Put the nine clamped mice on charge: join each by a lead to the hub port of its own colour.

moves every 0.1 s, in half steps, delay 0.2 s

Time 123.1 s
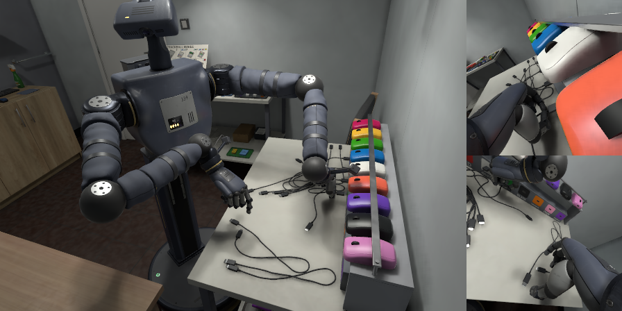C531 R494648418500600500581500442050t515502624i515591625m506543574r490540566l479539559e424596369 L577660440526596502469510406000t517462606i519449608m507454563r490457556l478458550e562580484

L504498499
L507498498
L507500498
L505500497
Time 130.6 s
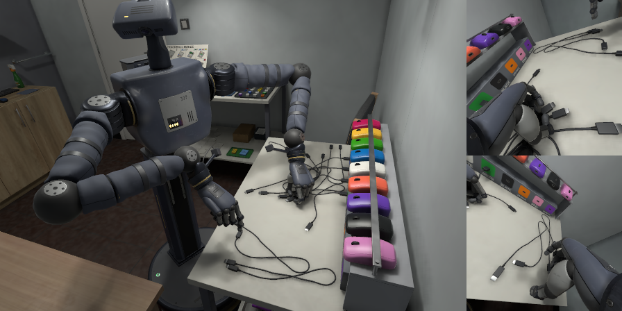C531 R487648400501600500581499442050t515502624i515591625m506543574r490540566l479539559e404591364 L543669445481598490471504596009t519470605i517435608m506457574r490460566l479461559e565585541

L500510500t499498501i500505500
L500510500t499500501i500501499
Lt500495499i501507496m500500499r500500499l500500499
Lt501488495i503514492m500500497r500500497l500500497
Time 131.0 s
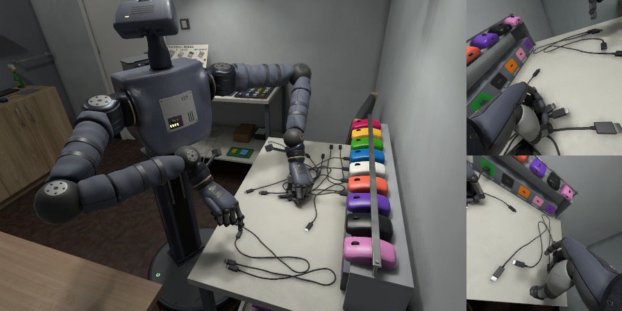C531 R488647400500600500581500442050t515502624i515591625m506543574r490540566l479539559e404591364 L543669445481598490471504596004t518468605i518441609m506457574r490460566l479461559e565585541

Lt502484492i504518489
Lm500500497r500500497
Lm500500497r500500497l501499498
Lt502484492m500500497l501499498
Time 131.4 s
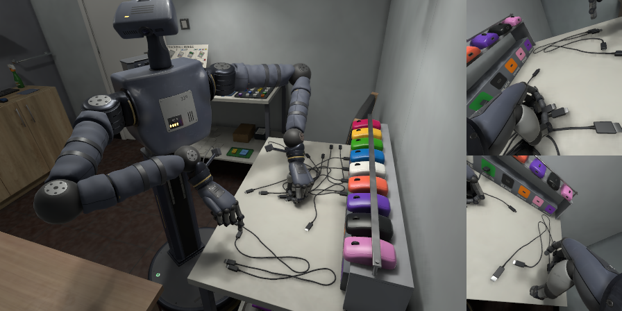C531 R488647401500600500581499442050t515502624i515591625m506543574r490540566l479539559e404591364 L543669445481598490471504596003t518466605i520441608m506457572r490460564l479460557e565585541

Lm500500497r500500497l501499498
Lm500500497r500500497l500500498
hold
L500508500m500500497r500499497l500500498
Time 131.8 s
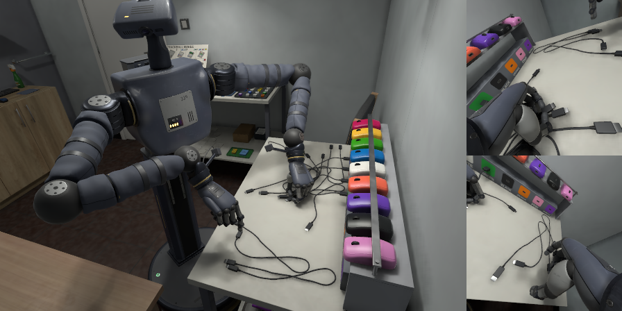C531 R488647401500600500581499442050t515502624i515591625m506543574r490540566l479539559e404591364 L543669445481598490471504596003t518466605i518441609m506457568r490460561l479460555e565585541

L500496500
L499484497500498500500
L494472486500484500500t501483491i504519489m500499498r499499499l500499499
L489464474500470500500
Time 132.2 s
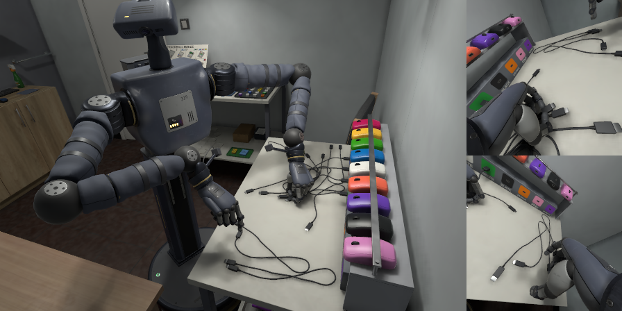C531 R488648400500600500581500442050t515502624i515591625m506543574r490540566l479539559e404591364 L543668445481598491471504596003t518467606i518441608m506456565r490459557l479459552e565585541

L482474463500456500500t501484491i504517489r500499499l500499499
L480486452500444500500t501489494i503513492m500499499r500499499l500499499e511534430
L479496447500440500500t500491495i502510493e510538407
L479502447500442500500t500489494i501512492r500498499
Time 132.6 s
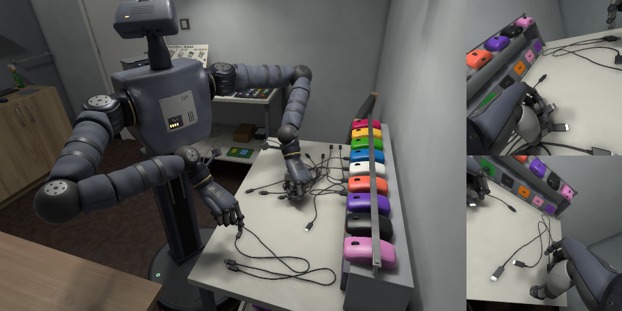C531 R488647400500600500581500442050t515502624i515591625m506543574r490540566l479539559e404591364 L541662440483598487452503588003t518467607i518442609m506455563r490459556l478458551e565587538

L478514455500448500500t501487493i500513492
L482524465501458498500t501485492i503515491r500499500
L491530481501476498500t502484490i504516489
L497528495t502488493i502513492
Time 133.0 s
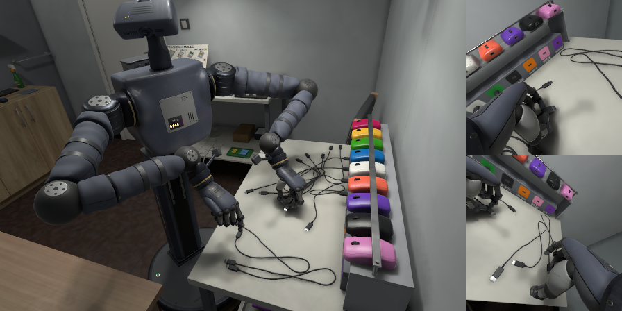C531 R488648400500600500581500442050t515502624i515591625m506543574r490540566l479539559e404591364 L537663429489598481420503560004t518467607i518442609m506455562r490457555l478458551e566596518

L502518501t502492496i501509495
hold
Lt500490494i502511494
Lt500488494i502512493
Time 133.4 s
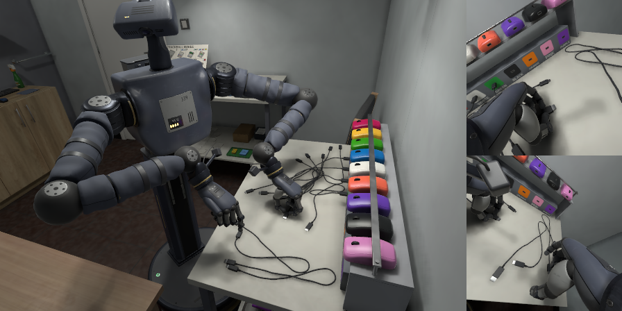C531 R488647400500600500581500442050t515502624i515591625m506543574r490540566l479539559e404591364 L536668426492598480414504551004t519467607i518442609m506455562r490457555l478458551e565601511

Lt500490495i501510495
L499502502t500497498i500504498
L499500502500500500500t500501500i499499500
Lt501503501i501498500
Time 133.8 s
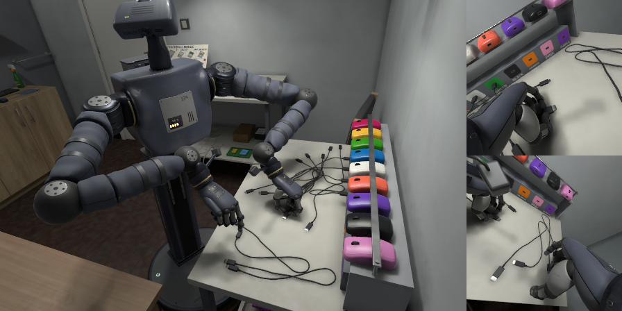C531 R488648400500600500581500442050t515502624i515591625m506543574r490540566l479539559e404591364 L536668426493598480414504551004t519467607i520442609m506455562r490457555l478458551e565601512

Lt501504500i501496500
L503502505t500505501i500495500
L505504510t499502499i499494499m500501505r500502504l500502503
L507506513m500501506l501503505
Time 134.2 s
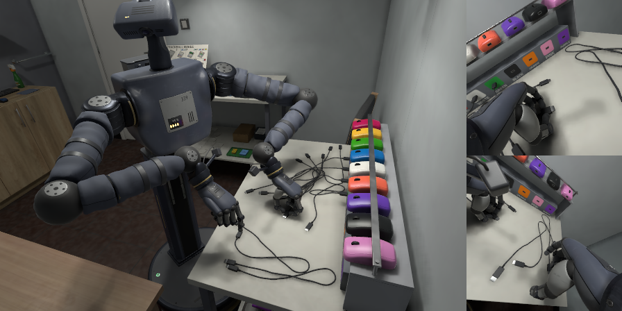C531 R488648400500600500581500442050t515502624i515591625m506543574r490540566l479539559e404591364 L536668426493598480414504551007t519470607i519440609m506455562r490457555l478458551e565601512

L507506513m500500506r500502507l501503505
L504508508i499500500m500500506r500500504l501501504
L501512503t499500500m500500505r500500502l500500504
L502512501m500501505r500500502
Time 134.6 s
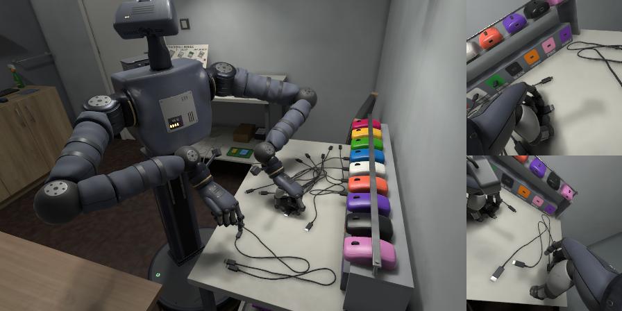C531 R488648400500600500581500442050t515502624i515591625m506543574r490540566l479539559e404591364 L537669429492598480414504551012t518472606i518434608m506456568r490459560l479461555e565601514

Lt498501502m500500502
Lm500500501r500500502
Lm500500501r500500502l501500501
Lt498501503
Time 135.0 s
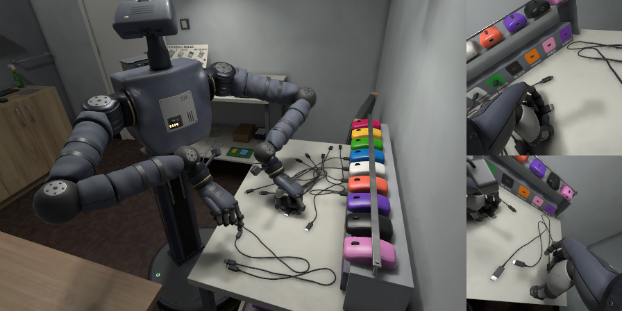C531 R488647400501600500581499442050t515502624i515591625m506543574r490540566l479539559e404591364 L537669429492598480414504551011t518471605i517434608m506456573r490459564l478461559e565601515

L503506505r500501501
L505502510t498502503
L507502513t497502503
L506504514t497503502
L506504514
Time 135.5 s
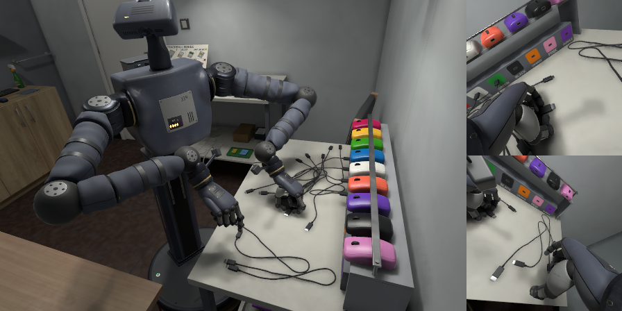C531 R488648400500600500581500442050t515502624i515591625m506543574r490540566l479539559e404591364 L538669430492598480414504551010t518471607i517434608m506456574r490460566l479461560e565600516

L507506513
L504512508e503488497
L503516505e506480487
Lt498502501
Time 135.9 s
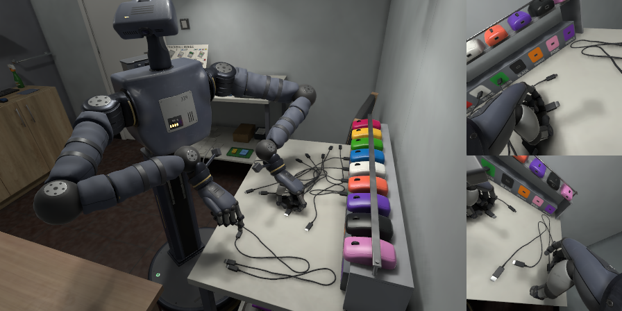C531 R488647400500600500581500442050t515502624i515591625m506543574r490540566l479539559e404591364 L539669432492598480414504551011t517471607i517434608m506456574r490460566l479461560e565600518

hold
Lt498503502
hold
Lt499498502i501504500
Lt499497501i500505500
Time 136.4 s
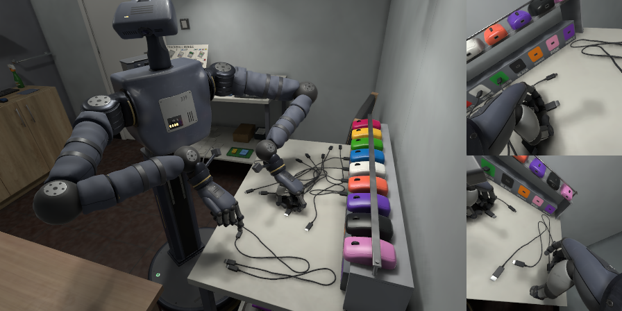C531 R488648400500600500581500442050t515502624i515591625m506543574r490540566l479539559e404591364 L539669432492598480414504551011t518471605i517434608m506456574r490460566l479461560e566597517

Li501505500
Lt499497501i500505500
Li500505500
Lt499498501i500505500
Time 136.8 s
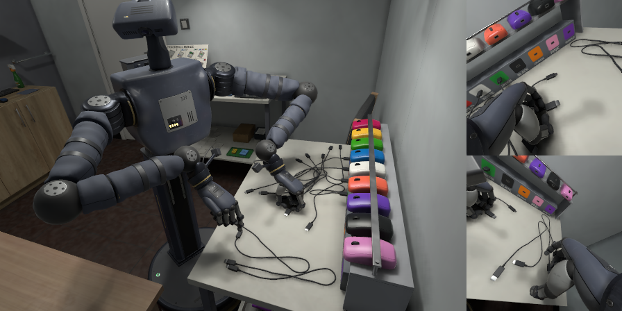C531 R487647400501600500581499442050t515502624i515591625m506543574r490540566l479539559e404591364 L538669433492598480414504551006t518469605i518439608m506456574r490460566l479461560e566597517

Lt500498501i501505500
Lt500497501i501505500
Lt499499501i500505500
Lt499497500i500503499m500500499
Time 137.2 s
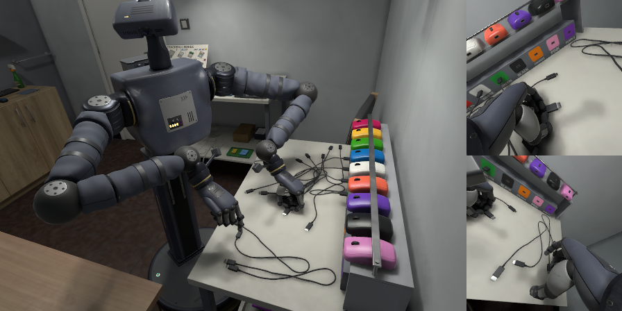C531 R488647400500600500581499442050t515502624i515591625m506543574r490540566l479539559e404591364 L539669433492598480414504551001t518466605i519445608m506456574r490460566l479461560e566597517

L502512501502500501500t500490496i502509494m500500497r500499498l500500498
Lt501484492i503515490r500500497
Lt501483491i503516489m500500497l501500497
Lm500500497r500500497
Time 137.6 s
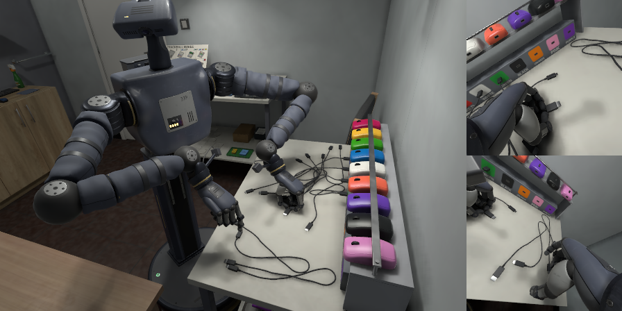C531 R488647400501600500581499442050t515502624i515591625m506543574r490540566l479539559e404591364 L539669433492598480414504551000t519465605i520446607m506456572r490460565l479461559e566597517

Lt501483491m500500497r500500497l501500497
Lt501486493i502512493m500500497
Lt501485493m500500497r500500497l500500498
Lt501485492i502513492m500500497l500500498
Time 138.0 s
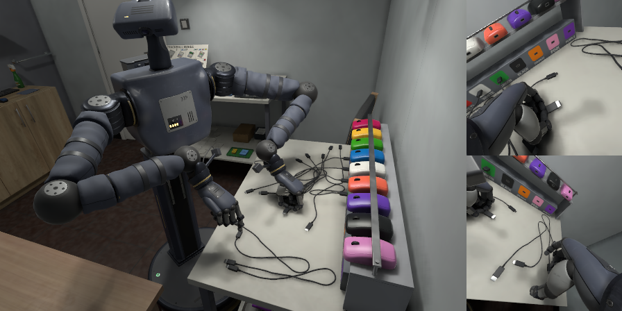C531 R488647400500600500581499442050t515502624i515591625m506543574r490540566l479539559e404591364 L539670433492598480414503551000t519463604i520449605m506456569r491460561l480461555e566597517

Lt501484491m500500497r499499497l500500498
Li502514491m500500497l500499498
hold
hold
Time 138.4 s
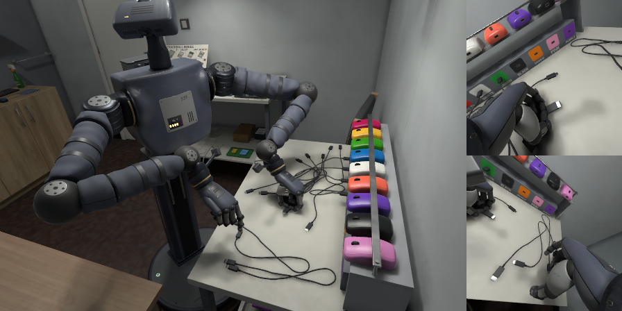C531 R488647400500600500581499442050t515502624i515591625m506543574r490540566l479539559e404591364 L539670433492598480414504551000t518463605i520449606m506456565r490460558l479460553e566597517

R503500499500486500500 L501494498m500499499r500499499l500499499
R503500499500470500500 L503476499500496500500
R500500500500466500500 L508460496500478500500t501485491i502513491r500499499l500499499
R497500501500468500500 L514458496500458500500t501489494i502510494m500499499r500499499l500499499
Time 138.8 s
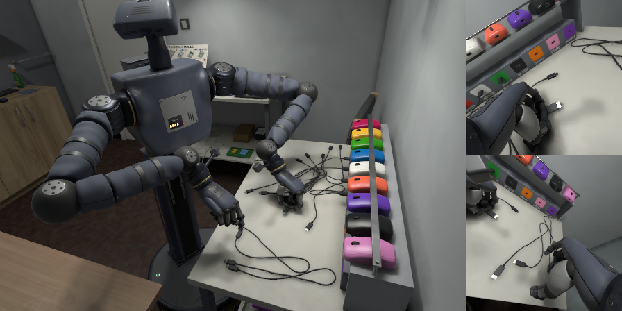C531 R488647400500600500585499448050t515502624i515591625m506543574r490540566l479539559e403591364 L539668433492598481414503551000t518462605i520449607m506456563r490459557l478459552e566596517

R498500499500480500500 L519472491500442500500t500491496i501508496
L526486491500434500500t501489495i502509495r500498499
L528496492500430500500t501487493i502511493e488510431
L526500491500430500500t501489494i502510494m500501501r500499501e489488423
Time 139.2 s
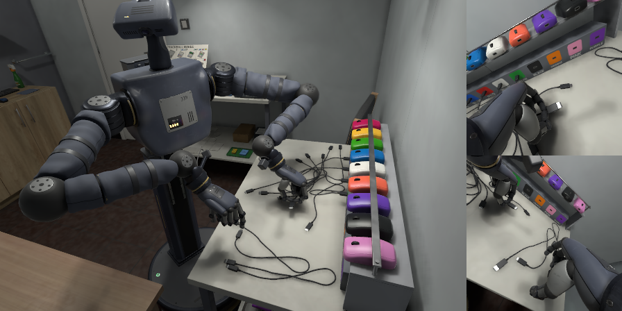C531 R488647400500600499594500465050t515502624i515591625m506543574r490540566l479539559e398588363 L543661432499598479402503519000t518463606i519449607m506455562r490458556l478458551e566596511

L524498489500430500500t501492496i502508496m500501502r500501502l501501501e489472421
L526496489501430498500t501491495i502508495m500501503r500501503l501501502e486468424
L526498489501430498500i502508495m500500503l501501503e484466430
L526500489500430500500t501491495m500500503r500501502e482464436
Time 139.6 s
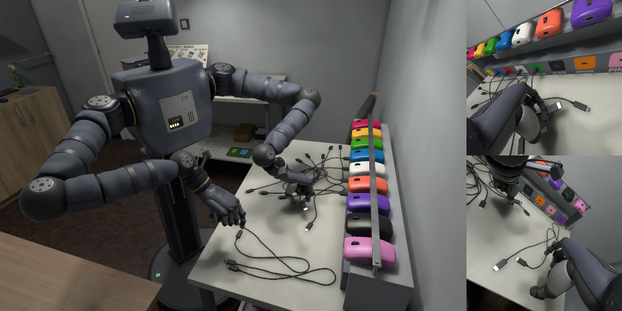C531 R488648400500600500593500464050t515502624i515591625m506543574r490540566l479539559e398588363 L549661430510598480406503467000t518463607i519449608m506456563r490457557l478458551e564595496

L526498489500430500500e481466442
L526498489500430500500e479468447
L528498490500432500500t501489494i502509494e479466454
L529500488500436500500e476466455
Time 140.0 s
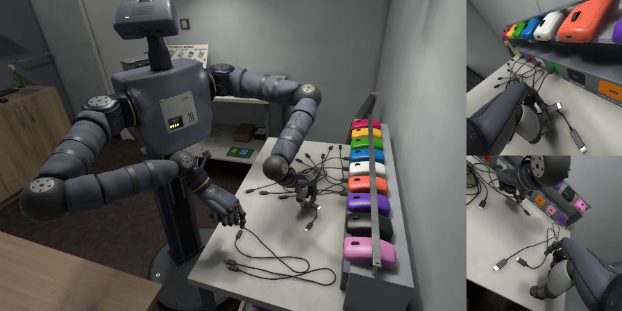C531 R488647400500600500593500464050t515502624i515591625m506543574r490540566l479539559e398589363 L555660428519597488436503424000t518463607i519449608m506456566r490458559l479459554e560588482

L533498487498452499500t501488493i502510493e480474462
L534498485498472499500
L521500492500488500500t501487492i502511492m500500499r499500499l500500499
Lt501488493i502510493m500500498r499499498l500500498
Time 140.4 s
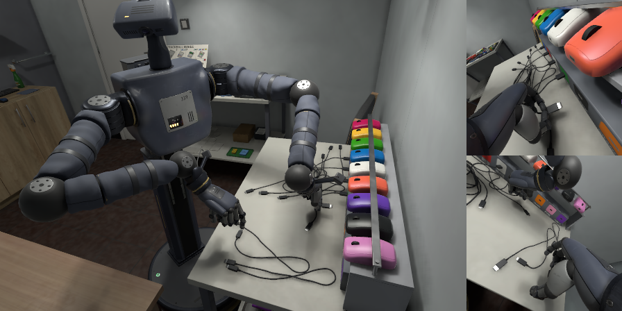C531 R488648400500600500593500464050t515502624i515591625m506543574r490540566l479539559e398588363 L562660425523597496472503404000t518463607i520449608m506456567r490458559l479459554e555581472

Lt500491495i501508495m500500497
Lt501491495r500499498l500499498
L502500501m500499498
L507500498497500503500
